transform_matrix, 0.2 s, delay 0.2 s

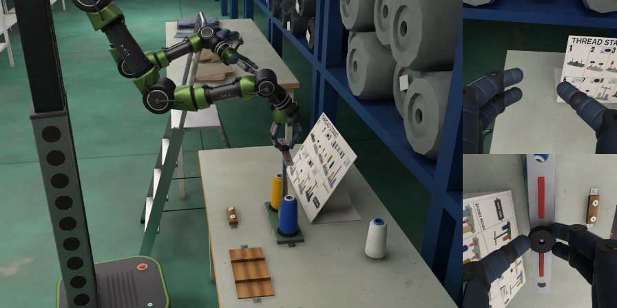R 644 -394 1054, 0 0 -100, -99 13 0, 20, tips 0 -19 145, 12 18 146, -12 19 146. L 696 113 1164, 80 -18 -57, -22 -98 0, 36, tips 0 27 146, 12 -26 146, -12 -26 147. Base. Camera 44 -1885 1802, 24 87 -44, 96 -27 -2
right matrix: -0.135 -0.991 0.000 0.644 -0.991 0.135 0.001 -0.394 -0.001 0.000 -1.000 1.054; gripper: 0.020; thumb: 0.000 -0.019 0.145; index: 0.012 0.018 0.146; middle: -0.012 0.019 0.146
left matrix: 0.558 -0.219 0.801 0.696 -0.121 -0.976 -0.183 0.113 0.821 0.005 -0.570 1.164; gripper: 0.036; thumb: 0.000 0.027 0.146; index: 0.012 -0.026 0.146; middle: -0.012 -0.026 0.147
base: 0.000 0.000 0.000

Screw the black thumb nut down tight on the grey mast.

right matrix: -0.117 -0.993 0.000 0.643 -0.993 0.117 0.002 -0.393 -0.002 0.000 -1.000 1.055; gripper: 0.005; thumb: 0.000 -0.013 0.143; index: 0.012 0.013 0.144; middle: -0.012 0.015 0.145
left matrix: 0.557 -0.219 0.801 0.696 -0.120 -0.976 -0.183 0.113 0.822 0.006 -0.570 1.164; thumb: 0.000 0.027 0.145
